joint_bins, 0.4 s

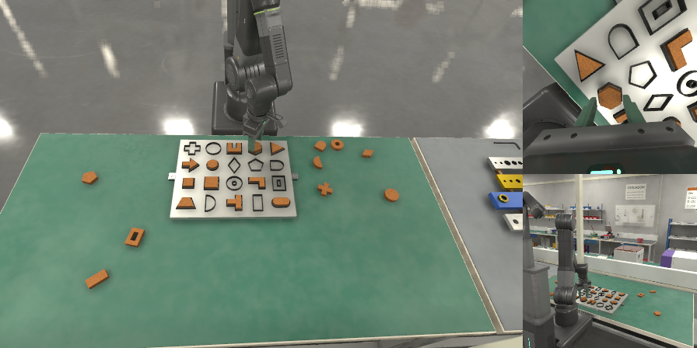R joints -24 16 132 0 33 -35, 287 31 56, 0 0 -100, 86 -50 0, 48. Torso joints 421. Base. Camera 1004 -47 853, -59 9 -80, 6 100 7

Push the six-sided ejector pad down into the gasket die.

128 128 128 128 128 128 50 128 128 128 128
